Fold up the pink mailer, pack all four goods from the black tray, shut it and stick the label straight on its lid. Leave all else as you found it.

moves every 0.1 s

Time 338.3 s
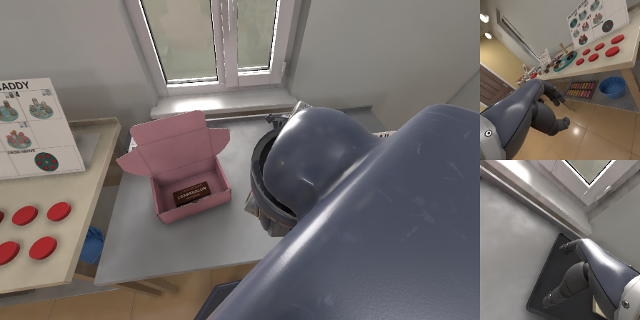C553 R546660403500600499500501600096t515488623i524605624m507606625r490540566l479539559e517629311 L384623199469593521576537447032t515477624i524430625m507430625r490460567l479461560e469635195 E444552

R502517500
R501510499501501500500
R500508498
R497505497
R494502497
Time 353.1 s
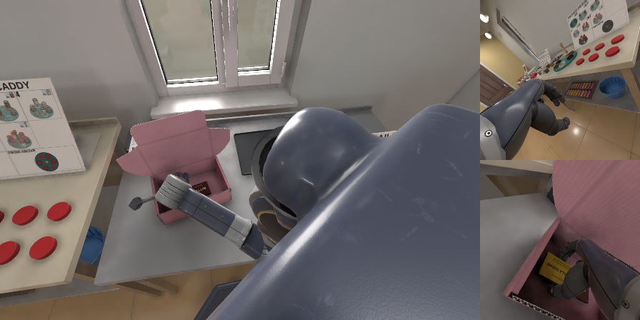C553 R446663334500600500460500592061t514509624i524584625m507585625r490541562l479540556e525635278 L384623199469593521576537447032t515477624i524430625m507430625r490460567l479461560e470635195 E444552

Rr500500504l500500503
Rr500500502l500500502
Rr500500502
hold
Rr500500501l500500501
R501496500
R501478499
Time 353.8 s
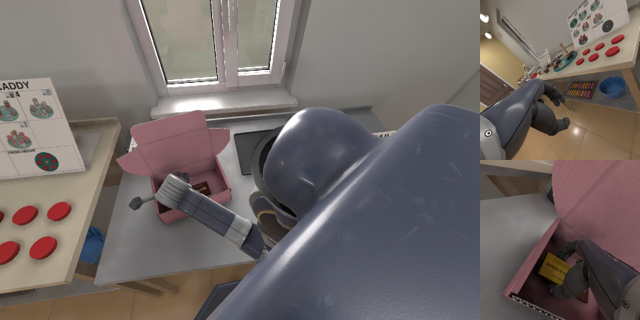C553 R446663334500600500460500592061t515509624i524584625m507585625r490540566l478539559e525635278 L384623199469593521576537447032t515477624i524430625m507430625r490460567l479461560e470635195 E444552

R503460498t500498500i500503500m500502500
R511455496
R522459497
R534473504500503500500
R543488512500506500500
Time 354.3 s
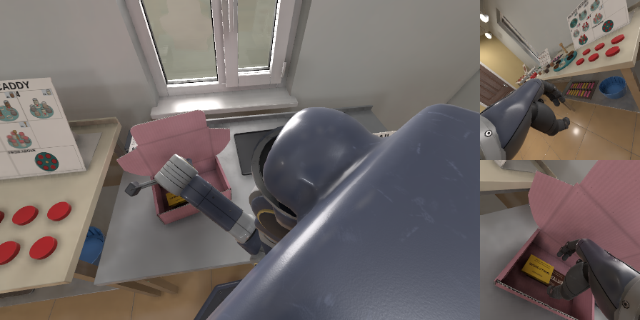C553 R455642334499600500462499593065t514507624i524587625m507587625r490541566l478539559e523636280 L384623199469593521576537447032t515477624i524430625m507430625r490460567l479461560e470635195 E444552

R547496517499507499500
R547499518499506499500
R547500518500506500500
R547500518501507500500
R547499517501507500500
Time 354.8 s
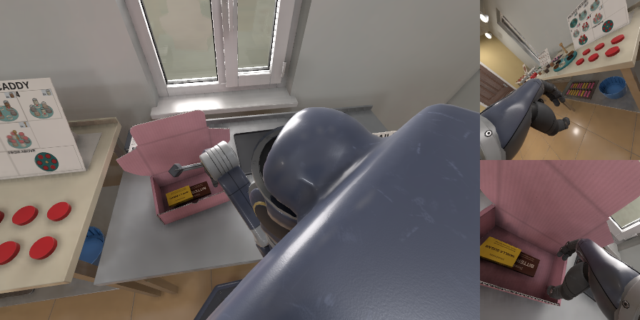C553 R480642344500600500474500597065t514507624i524587625m507587625r490541566l478539559e530634270 L384623199469593521576537447032t515477624i524430625m507430625r490460567l479461560e469635195 E444552

R546499518500507500500
R545500519500507499500
R543500521500508499500
R537500522500513500500
R531500522500517500500
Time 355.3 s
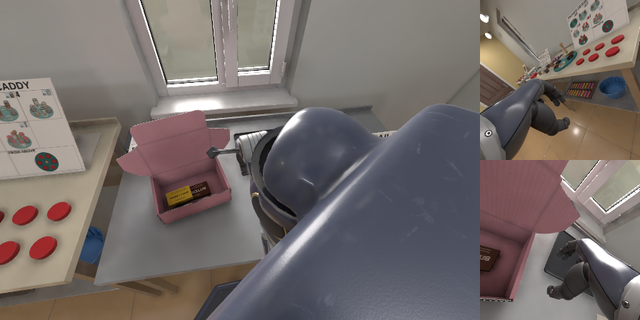C553 R504641355499600500491500600065t514507624i524587625m507587625r490541566l478539559e526635269 L384623199469593521576537447032t515477624i524430625m507430625r490460567l479461560e469635195 E444552

R528501523500518499500
R527501524501518500500
R527501524501518500500
R527500524500518499500
R526500525500518499500
